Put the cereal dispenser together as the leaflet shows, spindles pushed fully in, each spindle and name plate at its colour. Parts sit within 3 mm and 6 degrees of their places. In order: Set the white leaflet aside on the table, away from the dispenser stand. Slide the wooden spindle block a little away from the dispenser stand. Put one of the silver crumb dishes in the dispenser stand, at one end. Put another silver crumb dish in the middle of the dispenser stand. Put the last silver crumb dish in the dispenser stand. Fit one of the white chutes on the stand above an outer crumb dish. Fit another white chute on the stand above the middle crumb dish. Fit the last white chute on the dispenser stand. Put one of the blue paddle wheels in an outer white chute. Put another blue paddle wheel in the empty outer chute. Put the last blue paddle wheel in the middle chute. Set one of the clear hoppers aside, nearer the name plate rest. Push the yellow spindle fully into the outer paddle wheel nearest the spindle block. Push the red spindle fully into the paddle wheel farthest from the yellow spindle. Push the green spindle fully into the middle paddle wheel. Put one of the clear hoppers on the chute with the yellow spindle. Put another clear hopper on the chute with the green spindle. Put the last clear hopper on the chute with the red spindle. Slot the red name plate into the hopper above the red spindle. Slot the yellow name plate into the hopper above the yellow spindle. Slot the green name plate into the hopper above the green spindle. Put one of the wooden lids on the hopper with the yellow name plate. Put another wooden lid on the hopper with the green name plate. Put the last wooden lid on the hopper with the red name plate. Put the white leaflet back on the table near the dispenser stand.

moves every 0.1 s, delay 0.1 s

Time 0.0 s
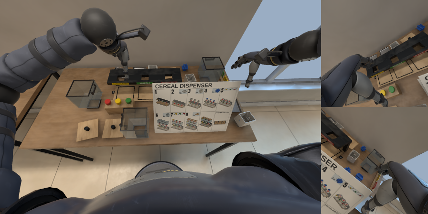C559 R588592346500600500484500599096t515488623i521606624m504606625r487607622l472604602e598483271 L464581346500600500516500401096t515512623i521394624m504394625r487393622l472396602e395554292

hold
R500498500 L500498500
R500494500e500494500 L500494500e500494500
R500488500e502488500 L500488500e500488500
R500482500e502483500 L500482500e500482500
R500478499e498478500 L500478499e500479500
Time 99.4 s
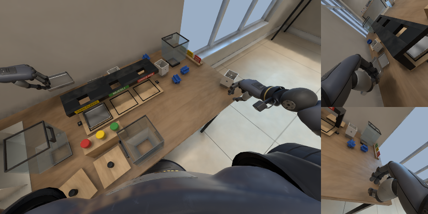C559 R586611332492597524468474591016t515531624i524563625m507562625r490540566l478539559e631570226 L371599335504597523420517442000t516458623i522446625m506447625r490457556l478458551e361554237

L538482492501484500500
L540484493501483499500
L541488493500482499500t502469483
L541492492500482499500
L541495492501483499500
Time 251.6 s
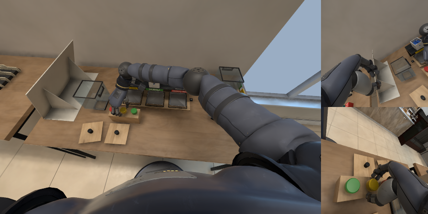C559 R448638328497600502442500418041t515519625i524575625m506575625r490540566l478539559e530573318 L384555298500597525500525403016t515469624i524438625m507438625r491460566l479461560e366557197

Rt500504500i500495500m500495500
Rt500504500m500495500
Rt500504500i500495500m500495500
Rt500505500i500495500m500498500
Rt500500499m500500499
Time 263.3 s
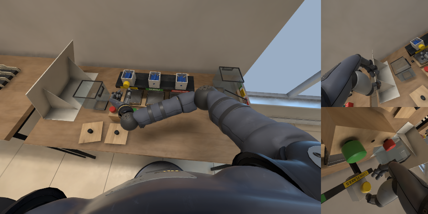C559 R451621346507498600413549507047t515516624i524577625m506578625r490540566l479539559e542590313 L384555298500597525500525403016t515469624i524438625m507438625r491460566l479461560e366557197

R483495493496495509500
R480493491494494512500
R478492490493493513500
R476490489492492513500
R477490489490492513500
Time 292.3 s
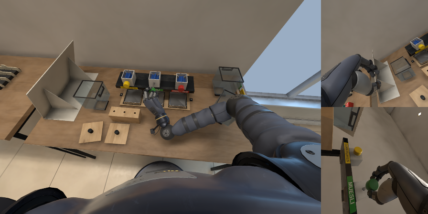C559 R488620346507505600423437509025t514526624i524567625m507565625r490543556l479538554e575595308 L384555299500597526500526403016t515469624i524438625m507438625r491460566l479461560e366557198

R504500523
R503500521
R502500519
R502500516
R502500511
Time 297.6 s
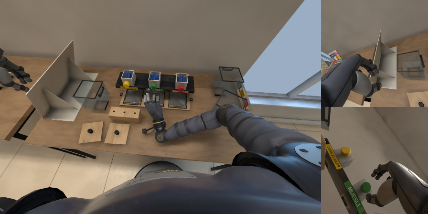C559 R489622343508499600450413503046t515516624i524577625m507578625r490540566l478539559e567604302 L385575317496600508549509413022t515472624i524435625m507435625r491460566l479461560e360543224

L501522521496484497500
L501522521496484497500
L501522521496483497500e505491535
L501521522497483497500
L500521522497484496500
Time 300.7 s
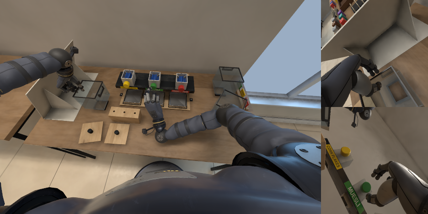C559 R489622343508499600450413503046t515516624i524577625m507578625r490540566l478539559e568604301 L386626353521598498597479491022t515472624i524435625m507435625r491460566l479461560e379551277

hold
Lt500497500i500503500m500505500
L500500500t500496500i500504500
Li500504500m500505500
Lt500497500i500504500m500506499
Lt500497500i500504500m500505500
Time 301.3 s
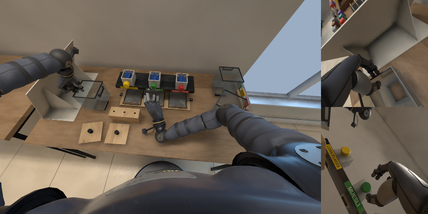C559 R489622343508499600450413503046t515516624i524577625m507578625r490540566l478539559e568604301 L386626353521598498597479491014t515468624i524439625m507440625r491460566l479461560e379551277

Lt500497500i500504500m500505500
Lt500497500i500505500m500505500
Lt500497500i500505500m500505500
Lt500497500i500505500m500500499
Lt500497501i499505500m500499500
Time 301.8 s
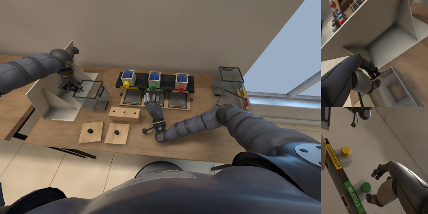C559 R489622343508499600450413503046t515516624i524577625m507578625r490540566l478539559e568604302 L386626353521598498597479491004t515464624i524445625m507446626r491460566l479461560e379551277

hold
Lt501487495i498507497m499509497r499500499l500500499
Lt503473486i496513493m498516492r500500497l500500497
Lt505463478i495518490m498519489l501500497
L500499500r500500497
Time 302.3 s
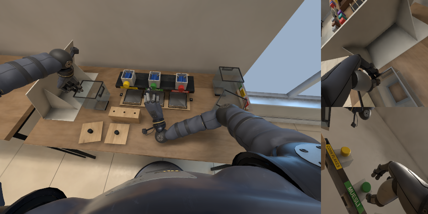C559 R489622343508499600450413503046t515516624i524577625m507578625r490540566l478539559e568604301 L386626353521598498597479491000t515462624i523448625m507449625r490460565l479461559e379551277

L501495500t505463479i496518491m497518490r500500497l501499497
L501489500501500500500t505464480
L502480501501501500500r500500497
L505472503500503500500t505463479i495517491r500500497l500500498e499486500
L509463505500506500500e500482500
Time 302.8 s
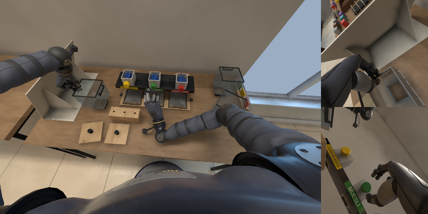C559 R489622343508499600450413503046t515516624i524577625m507578625r490540566l478539559e568604301 L387620353520598498597480490000t515462624i523449625m506449625r490460560l479460554e378548276

L514456506500509499500r500499498l500500498e501480501
L518454508500511499500e503479502
L521455510500514499500
L525460512499516499500i494516492r499499499l500499499
L527468513499517499500
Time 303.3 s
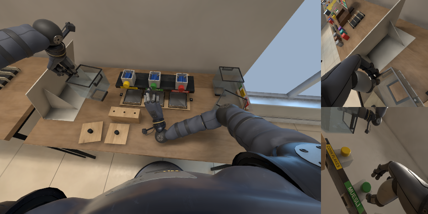C559 R489621343508499600450413503046t515516624i524577625m507578625r490540566l478539559e568604302 L395599357520598495594480473000t515462624i524450625m506449625r491459558l479460552e379539277

L528472514500518499500
L527473514500518499500r500499499l500499499
L528473513500518499500
L528475513500518500500
L528476514500518500500e515488511
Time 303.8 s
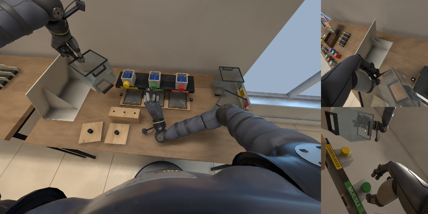C559 R489621343508499600450413503046t515516624i524577625m507578625r490540566l478539559e568604301 L411582365517598487577479440000t515462624i526450624m506449625r490458556l478458551e387532284

L528477514500518499500e515488510
L528480513500518499500
L528483513500518499500
L528488513500518499500
L528492513500518500500
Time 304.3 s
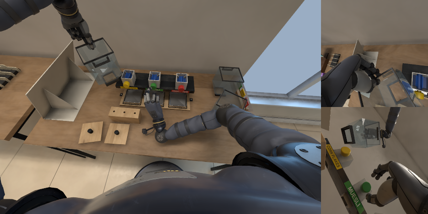C559 R489622343508499600450413503046t515516624i524577625m507578625r490540566l478539559e568604301 L426572373511598482552479417000t515462624i526450624m506449625r490458556l478458551e396528290

L528496513499518500500
L528498513499518499500
L528499513500518499500
L528499513500517499500e521500511
L527500512500517500500
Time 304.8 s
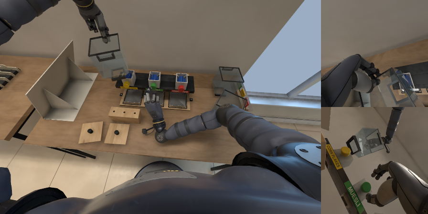C559 R489622343508499600450413503046t515516624i524577625m507578625r490540566l478539559e568604301 L442571380505598479520478405000t515462624i526450624m506449625r490458556l478458551e407530297

L526500511500516500500i493516491r500499500
L522503510500514500500
L517504508500511500500
L512507505499508500500
L508507503499505499500
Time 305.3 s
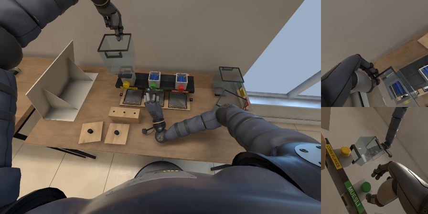C559 R489622343508499600450413503046t515516624i524577625m507578625r490540566l478539559e567604301 L452572385499598478496478402000t515462624i523449625m506449625r490457556l478458551e415531301

L504504501
hold
hold
hold
Lm499517489l502503503
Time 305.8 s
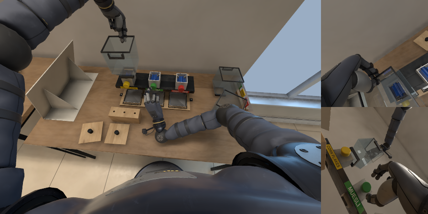C559 R489622343508499600450413503046t515516624i524577625m507578625r490540566l478539559e567604301 L455574386499598478492478403000t515462624i523449625m505450625r490457556l478458551e417533302

hold
hold
Ll501501502
Ll501501501
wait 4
L500501501499502502500
L499502503498503504500
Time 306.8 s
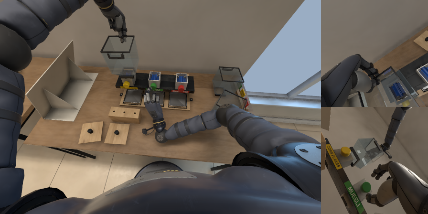C559 R489622343508499600450413503046t515516624i524577625m507578625r490540566l478539559e567604301 L455574386499598478492478403000t515462624i523449625m506449625r490457556l480462554e417533302

L500504502
L501504500
L500505499
L499505499
L500505498
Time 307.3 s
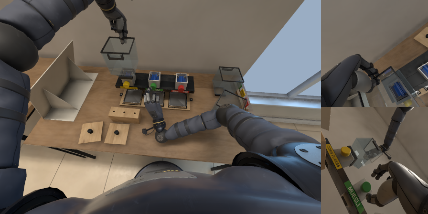C559 R489622343508499600450413503046t515516624i524577625m507578625r490540566l478539559e567604301 L454577387495597477490476403000t515462624i523449625m506449625r490457556l480462554e420534303

L501505498
hold
L500500499
hold
hold
L500501499500500500500t502480492i498509496m499509495l499500500
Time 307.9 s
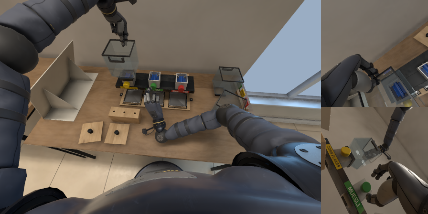C559 R489622343508499600450413503046t515516624i524577625m507578625r490540566l478539559e567604301 L455579387495597477490477403000t515462624i523449625m506449625r490457556l480462554e419535303

Lt501500500i500501500m500501500l500500501
Lt500501500i500498500m500498500l501500500
Lt500502500i500497500m501497500l501500500
Lt500503500i500496500m500496500
Lt500507500i501491500m500489500r500501502l500500501
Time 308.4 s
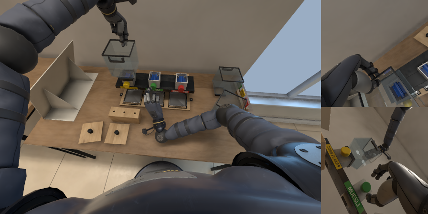C559 R489622343508499600450413503046t515516624i524577625m507578625r490540566l478539559e567604301 L454579387495597477490477403003t515465624i523446625m506446625r490457556l479462554e418535303

Lt500506500i500491500m500489500r500502504l500500502
Lt500503500m500492500r500501503l500499504
L500499500r500501506
Lr500501505l500499503
L500497500r500501505
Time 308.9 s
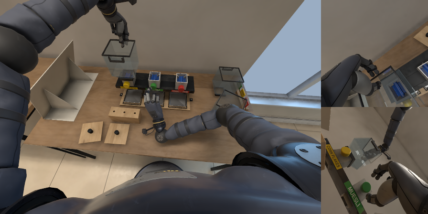C559 R489622343508499600450413503046t515516624i524577625m507578625r490540566l478539559e567604301 L454579387495597477490477403018t515470624i523437625m506436625r490459562l479461558e418535303

L500493500
L500486500l500500501
L500480500r500500501
L501478499
L501479499
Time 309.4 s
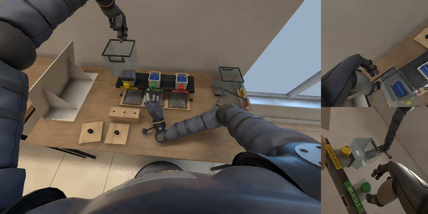C559 R489622343508499600450413503046t515516624i524577625m507578625r490540566l478539559e567604301 L455572387495597477490477403018t515470624i523437625m506436625r490460566l479461560e420532303

L500484500e505489499
L500493500
hold
hold
R503495501498500500500t500508500i500492500m500492500 L496497496
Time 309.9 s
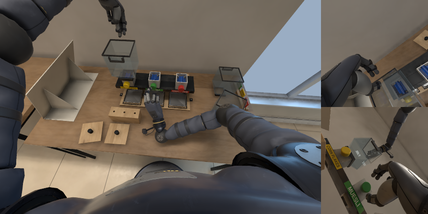C559 R489622343508499600450413503046t515516624i524577625m507578625r490540566l478539559e567604301 L455567387495597477490477403018t515470624i523437625m506436625r490460566l479461560e421529303

R506491502495500500500t500512500i500488500m500488500 L492494490502499500500
R510487504492499500500t500504500i500498500m500498500 L486493483503499500500
R513484505489499499500t501516496i499492498m499493497r500501498l500500499 L481494476503500499500
R517483506486499499500t500503500i500497500m500497500r500501500l501500500 L475496469505499499500
R521484508483498499500t501513497i499491498m499491498r500500499l501500499e533477505 L471499464506499499500
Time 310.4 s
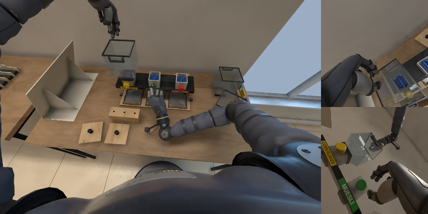C559 R494616345507514599449415515024t515529623i523568625m506569624r490540565l478539559e575600303 L448565378496598482491481402018t515470624i523437625m506436625r490460566l479461560e408528297

R523484509482498498500t500496502i500500501m500500502r500500501l500500501e535473505 L470501461505499499500e450501465
R523484509482498498500t501506498i500497499m500497499l500499500e534472502 L470501461505499499500
R523484509482498498500t501515495i499492498m500493497r500500498l500500498 L471503461505499499500
R523484510483498497500t500496501i500501501m500501501r500500501l500500501 L471505462505499499500
R523485510483498496500m500503502r500500501l500500501 L470507462505499499500
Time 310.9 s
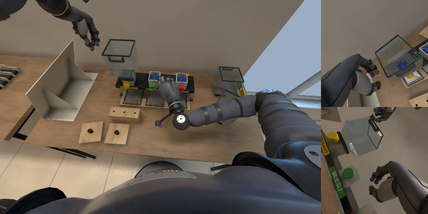C559 R507608350505549587445429543003t516541621i523559624m506560623r490540564l479539558e598582304 L429566355498600495494494400018t515470624i523437625m506436625r490460566l479461560e377531273

R524487510483497495500t499487504i501506502 L469508462505499499500
R524489511483497494500e528462493 L470509462505500499500
R525492511483497494500 L471508462506499500500
R526495511483496494500 L471508462506499500500
R526496511483495494500 L470508462505499499500
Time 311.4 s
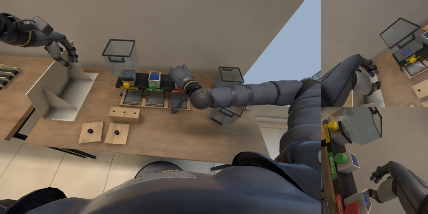C559 R520604355507571570436449558022t515528625i524565626m506565625r490540566l478539560e610566300 L414570337499600505495505400018t515470624i523437625m506436625r490460566l479461560e365538251

R527498512483495493500 L470508462505499499500
R528499512483495493500 L470508462505499499500
R529501512484494493500 L470509463505499500500
R530503513485493493500 L470509463506499500500
R532504514485492493500e506479493 L471508464506499499500e505505464
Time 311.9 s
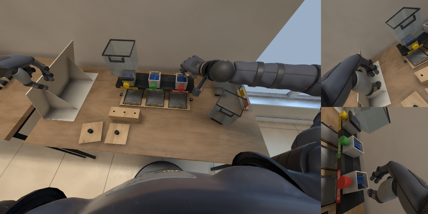C559 R537604362512589544423480561022t515528625i524565626m506565625r490540566l478539560e621550291 L396575314499598518498518402018t515470624i523437625m506436625r490460566l479461560e361547210

R533505514485491493500e503481497 L473507465505499499500e516514443
R534505515486490493500 L477507470505499499500e517514451
R535506514486489493500 L482505477504500499500e515511462
R536506515487488494500 L487505483502500500500
R538506516487488494500 L491503490
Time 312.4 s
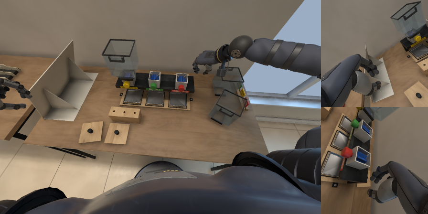C559 R554606369517595524413503549022t515528625i524565626m506565625r490540566l478539560e622543291 L385578301500597525499525403018t515470624i523437625m506436625r490460566l479461560e368551190

R540507516487487495500 L496501496
R540508516488486497500e489502515 L498501499500500500500
R540507517489486498500e485502519
R539506517489487498500
R535506514491489498500
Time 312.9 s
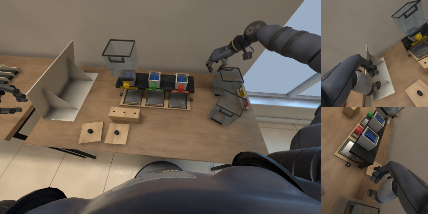C559 R576611377519598507404517523022t515528625i524565626m506565625r490540566l478539560e616544297 L383579299500597526499526403018t515470624i523437625m506436625r490460566l479461560e371552185

R529505512493492499500
R522503509495494499500
R515502506496496499500
hold
hold
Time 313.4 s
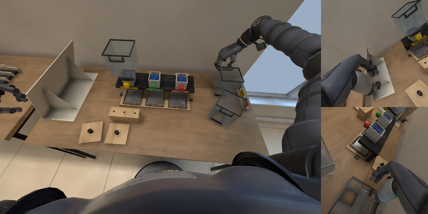C559 R589613382520598498402520509022t515528625i524565626m506565625r490540566l478539560e606548307 L384579299500597526499526403018t515470624i523437625m506436625r490460566l479461560e371552185

hold
hold
R501506500
R501513500
R501517500500500499500
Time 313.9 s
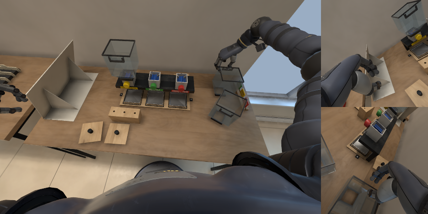C559 R589614382520598498403521509022t515528625i524565626m506565625r490540566l478539560e606549307 L384579299500597526499526403018t515470624i523437625m506436625r490460566l479461560e371552185

R501519500
R501519500
R500518500501500500500
R500514500e498503502
R500509500
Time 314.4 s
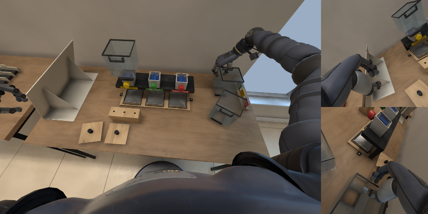C559 R589625382521598498403521509022t515528625i524565626m506565625r490540566l478539560e604554308 L384579299500597526499526403018t515470624i523437625m506436625r490460566l479461560e370552185

R500503500
hold
R500500500
hold
Rt500506500i500495500m500495500
Ri500494500
Rt500506500i500494500m500494500
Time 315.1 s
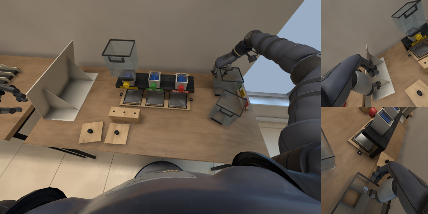C559 R589626382521598499403521509020t515529625i524564626m506565626r490540566l478539560e604554308 L384579299500597526499526403018t515470624i523437625m506436625r490460566l479461560e371552185

Rt500505500i500494500m500494500
Rt500505500i500494500m500494500
Rt500505500i500494500m500494500
Rt500505500i500499500m500499500
Rt500505499i500501499
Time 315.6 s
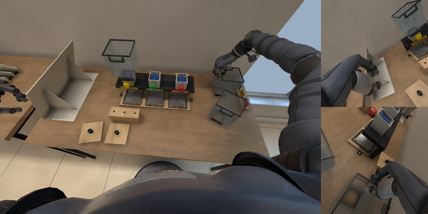C559 R589626382521598499403521509002t515538625i524555626m506555626r490540566l478539560e604554308 L384579299500597526499526403018t515470624i523437625m506436625r490460566l479461560e371552185

Rt501514495i498491497m500493496r500500499l501501499
Rt503527487i496483493m499484491r500500497l501500497
R500499500t505536479i494477489m498478487
R500495499m497481489r500500497l501500497
R499489499500501500500t505537478i495479490m496481489r500500497l501500497
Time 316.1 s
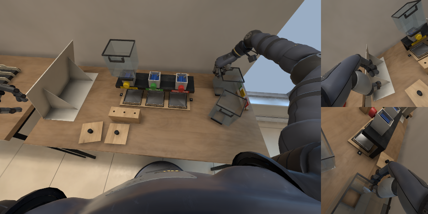C559 R589626382521598499403521509000t516541624i524553625m508554625r490540564l479539557e604554308 L384579299500597526499526403018t515470624i523437625m506436625r490460566l479461560e371552185

R497481500500503500500i494481491
R494473499500506500500r500500497l500500498
R490463498500510499500i495480490r500500497l500500498
R487457498500514499500
R485454498500516499500r500501497l500501498e510476490
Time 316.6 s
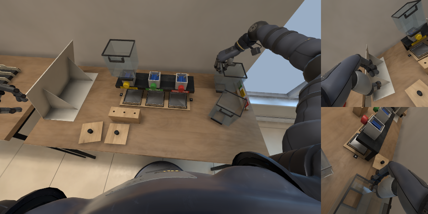C559 R586615381521598497404521518000t515541624i523553626m507554625r490540560l479539554e608548305 L384579299500597526499526403018t515470624i523437625m506436625r490460566l479461560e370552185

R484453497500517499500e508476492
R483454497499518500500e506478491
R483458497499518500500e504480492
R483467498500518500500r499501499l500501499
R484477498500518499500
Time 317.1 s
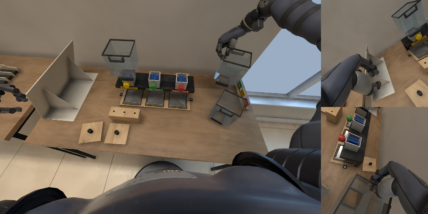C559 R578590380519598490415521548000t515541624i524553626m507554625r490541557l479540552e613536300 L384579299500597526499526403018t515470624i523437625m506436625r490460566l479461560e370552185

R484484498500518499500
R484488498500518500500r500502499l500501500
R484490497499518500500
R484491497499517500500
R484490497500517500500
